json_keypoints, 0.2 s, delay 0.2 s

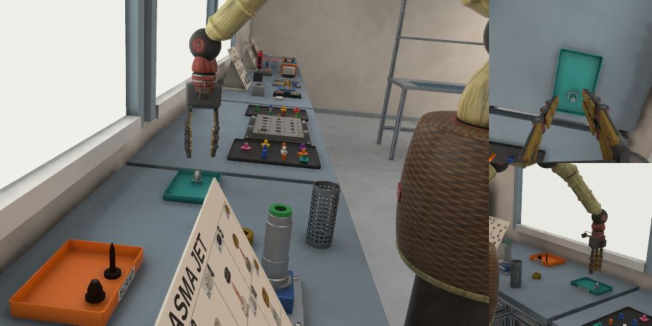R 725 -58 114, -1 1 -100, 92 40 -1, 53. Camera 349 1022 460, 21 -92 -31, -97 -25 8
{"arm": {"points": [726.2, -58.8, 234.2, 691.8, -72.7, 114.5, 758.3, -43.5, 114.0]}}

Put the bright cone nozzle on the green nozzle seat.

{"arm": {"points": [739.7, -78.7, 198.9, 706.2, -93.5, 79.0, 772.4, -63.7, 78.8]}}
